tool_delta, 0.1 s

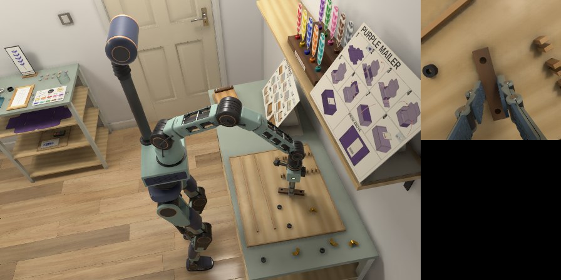R 228 1368 885, -2 100 -3, 21 4 98, 23. Base. Camera 1399, -9 73 67, 99 12 0

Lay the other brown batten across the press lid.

R518525469500500497487
